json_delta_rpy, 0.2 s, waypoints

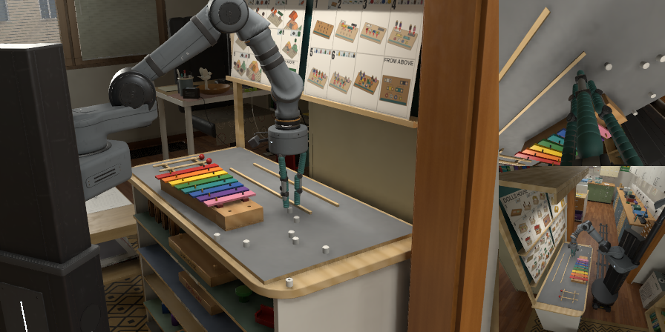R 428 -359 46, 0 0 -100, -56 -83 0, 24. Base. Camera -839 -883 586, 85 43 -31, 44 -90 -4

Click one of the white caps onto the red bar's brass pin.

{"arm": {"position": {"x": 0.0, "y": 0.0, "z": -4.0}}, "base": {"forward": 0.2, "left": 0.0, "turn_left": 0.0}}
